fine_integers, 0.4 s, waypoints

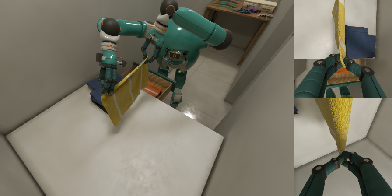R 753 -254 1103, 69 6 -72, 37 82 43, 0, tips 0 -6 146, 12 5 147, -12 1 146. L 508 -144 1104, 17 -33 -93, -40 -89 23, 0, tips 0 6 146, 12 -5 147, -12 -5 147. Base. Camera 1078 -16 1490, -64 -13 -76, -23 97 2
75348,-25368,110342,6797,23038,3567,0,0,-573,14565,1151,542,14706,-1152,148,14596,50836,-14426,110372,27751,-5484,3437,0,0,558,14574,1151,-513,14719,-1152,-461,14723,0,0,0

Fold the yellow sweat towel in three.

75491,-25365,110344,6759,23016,3529,0,0,2206,12777,1151,-1843,13421,-1151,-1835,13405,50754,-14404,110385,27750,-5497,3432,0,0,-2274,12746,1151,1681,13521,-1152,1845,13405,-19,16,-2
